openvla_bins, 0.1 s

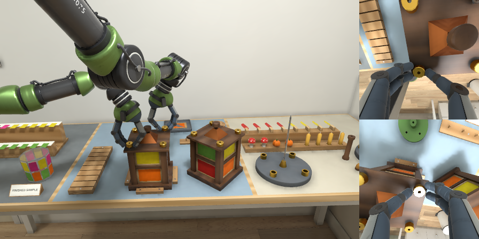R -58 27 971, 9 89 44, 94 -22 25, 25, tips 0 -22 145, 12 20 146, -12 20 146. L -173 79 868, -3 90 43, 98 12 -18, 23, tips 0 21 145, 12 -20 146, -12 -19 145. Base. Camera 624, -4 -91 -42

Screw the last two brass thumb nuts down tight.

127 128 128 129 127 127 54 128 127 128 128 128 128 128 128 128 128 128 128 128 128 128 54 128 129 128 128 127 128 128 128 128 128 128 128
